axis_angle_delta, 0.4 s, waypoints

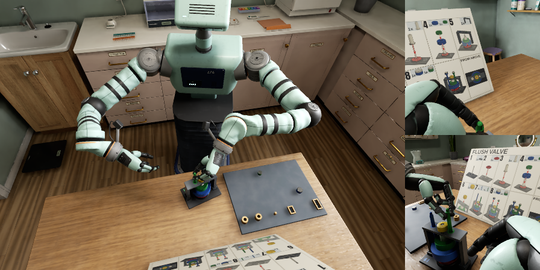R 557 -141 161, -45 59 -67, 80 60 0, 21, tips 13 16 105, 13 63 105, 5 36 62. L 591 4 150, 7 -67 -74, -99 -11 0, 0, tips 13 -31 104, 13 -47 106, 6 -37 54. Base. Camera 939 42 772, -64 -3 -77, -6 100 1

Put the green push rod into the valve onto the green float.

right position: 0.0 0.0 0.0; rotation: -0.63 -0.47 -0.62 0.1; gripper: 2.1; thumb: 0.0 0.0 0.0; index: 0.0 0.0 0.0; middle: 0.0 0.0 -0.1
left position: 0.1 0.0 -0.6; thumb: 0.2 -0.9 -0.3; index: 0.1 0.8 -0.3; middle: 0.0 0.0 0.0
base: 0.0 0.0 0.0
